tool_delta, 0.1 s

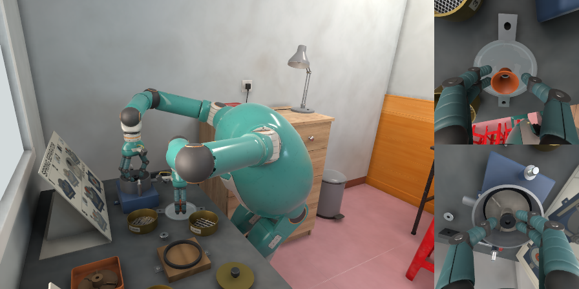R -308 465 958, 0 100 0, -64 0 -77, 31, tips 0 -25 145, 12 23 146, -12 23 147. L -122 542 873, 1 100 0, -12 0 99, 50, tips 0 34 145, 12 -33 146, -12 -33 147. Base. Camera 1348, 1 33 95, 100 -2 0

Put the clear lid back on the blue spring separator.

R499500500500500443499t500501500i500500500m500501500 L500500500500500500501t500500500i500500500m500500500 B500500500
